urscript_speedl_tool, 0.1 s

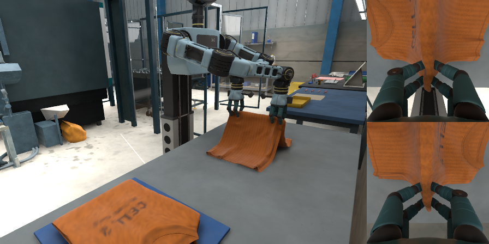R 439 322 980, 0 100 0, 64 0 77, 2, tips 18 -11 129, 19 7 128, -19 9 129, -19 -8 129. L 272 322 1116, 0 100 0, -63 0 -77, 2, tips 19 11 128, 19 -8 127, -19 -10 128, -19 9 128. Base. Camera 486, -1 31 95, 100 2 0

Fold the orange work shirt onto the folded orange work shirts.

speedl(in_tool([0.001, -0.001, -0.062, 0.00, 0.00, 0.00]), a=5) # right
rq_move(255) # right
set_thumb([0.000, 0.000, 0.000]) # right
set_index([0.000, 0.000, 0.000]) # right
set_middle([0.000, 0.000, 0.000]) # right
set_ring([0.000, 0.000, 0.000]) # right
speedl(in_tool([-0.002, 0.001, -0.056, 0.00, 0.00, 0.00]), a=5) # left
rq_move(255) # left
set_thumb([0.000, 0.000, 0.000]) # left
set_index([0.000, 0.000, 0.000]) # left
set_middle([0.000, 0.000, 0.000]) # left
set_ring([0.000, 0.000, 0.000]) # left
set_base([0.000, 0.000, 0.00])
